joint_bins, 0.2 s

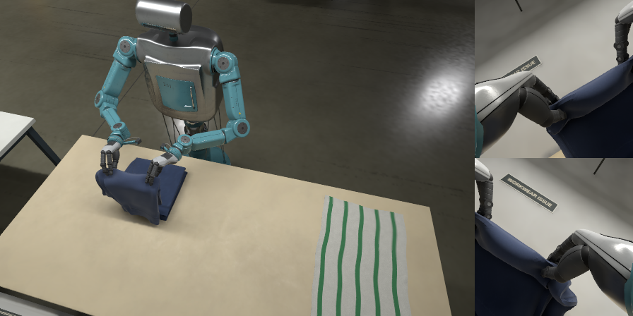R joints 42 27 -52 98 136 37 -91, 638 -85 1049, 83 27 -49, 50 3 86, 7, tips 17 27 126, 21 48 125, 5 48 126. L joints 38 24 -46 99 137 35 -98, 636 88 1050, 83 -25 -49, -50 2 -86, 7, tips 16 -26 124, 21 -48 125, 2 -47 125. Torso joints 339. Base. Camera 1093 566 1951, -58 -15 -80, -26 97 1

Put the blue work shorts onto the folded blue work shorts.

117 130 128 135 118 130 133 0 128 128 128 128 128 128 128 128 128 114 128 132 135 118 127 129 0 128 128 128 128 128 128 128 128 128 128 128 128 128
